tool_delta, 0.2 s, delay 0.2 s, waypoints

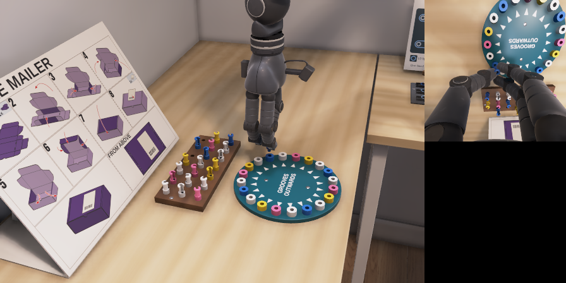R 86 474 771, 1 100 -3, -43 -3 -90, 0, tips 0 -8 176, 15 13 179, -15 6 176. Base. Camera 538, -3 53 85, 100 5 0

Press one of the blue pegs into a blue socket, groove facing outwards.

R500500506500500501501t500506498i500491496m500498499 B500500500
